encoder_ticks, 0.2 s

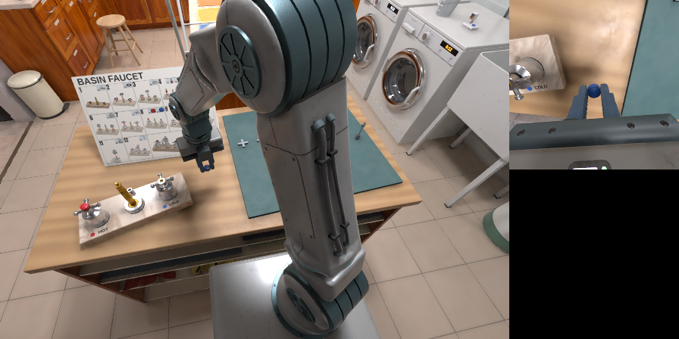R joints -27 18 0 118 0 43 15, 436 195 126, 0 0 -100, 22 -98 0, 19. Torso joints 539. Base. Camera -5 136 681, 58 -11 -80, -19 -98 0
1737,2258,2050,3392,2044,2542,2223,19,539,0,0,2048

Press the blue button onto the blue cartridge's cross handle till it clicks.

1660,2279,2047,3334,2045,2579,2250,0,539,0,0,2048
